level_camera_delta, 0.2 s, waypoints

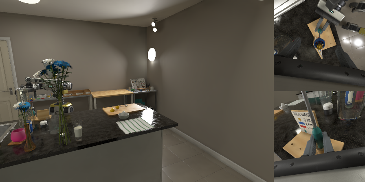R -1162 536 1562, 85 24 -46, -47 0 -88, 19. L -1168 358 1563, 0 100 0, 22 0 98, 94. Base. Camera 608, 0 18 98, 100 1 0

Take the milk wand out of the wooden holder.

R500500500500500500481 L500492500501474501500 B500500500
